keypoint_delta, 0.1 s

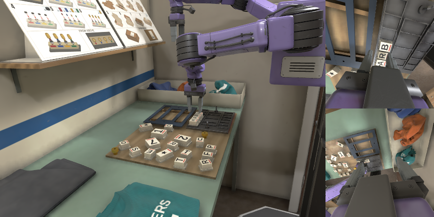R 78 53 1259, 0 100 0, 44 0 90, 94. L 138 376 1040, 0 100 0, 93 0 -38, 42. Base. Camera 452, -2 33 94, 100 5 0

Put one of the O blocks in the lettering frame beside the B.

R500500499 L445498462501500501499500497 B500500500
